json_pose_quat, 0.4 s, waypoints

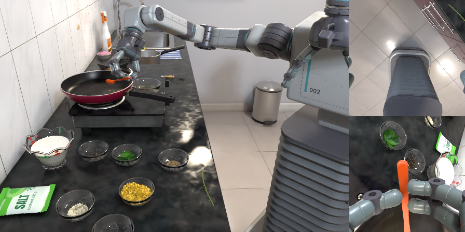R 544 -558 209, 59 32 -74, 80 -19 56, 5, tips 0 -14 130, 12 8 131, -12 8 130. L 498 51 332, 0 0 -100, 0 -100 0, 126, tips 0 75 145, 12 -74 147, -12 -74 147. Camera 1106 217 563, -64 -61 -46, -69 72 1
{"right": {"position": [0.544, -0.558, 0.209], "rotation": [0.088, 0.688, 0.629, 0.352], "gripper": 0.005, "thumb": [0.000, -0.014, 0.130], "index": [0.012, 0.008, 0.131], "middle": [-0.012, 0.008, 0.130]}, "left": {"position": [0.498, 0.051, 0.332], "rotation": [0.001, -1.000, 0.000, 0.002], "gripper": 0.126, "thumb": [0.000, 0.075, 0.145], "index": [0.012, -0.074, 0.147], "middle": [-0.012, -0.074, 0.147]}}

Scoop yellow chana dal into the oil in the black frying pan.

{"right": {"position": [0.530, -0.566, 0.221], "rotation": [0.074, 0.618, 0.587, 0.518], "gripper": 0.001, "thumb": [0.000, -0.006, 0.126], "index": [0.012, 0.003, 0.128], "middle": [-0.012, 0.002, 0.127]}}
